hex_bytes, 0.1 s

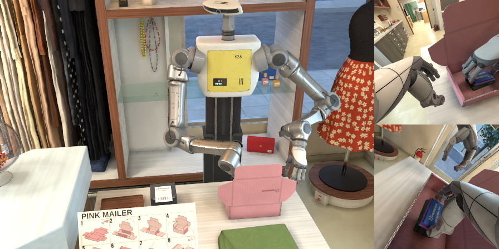R 265 1063 1363, 0 100 0, 100 0 1, 83, tips 10 1 134, 25 100 135, 6 101 135, -12 100 132. L 437 987 1398, -34 94 -2, -14 -3 99, 49, tips 13 -18 134, 25 -84 135, 7 -84 135, -12 -85 132. Base. Camera 1118, -1 45 89, 100 3 0

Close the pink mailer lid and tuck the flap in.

7FC8007BF80080080035C800800800800800800800800800800800800800800800800800800856800800800800800800800800800800800800800800800
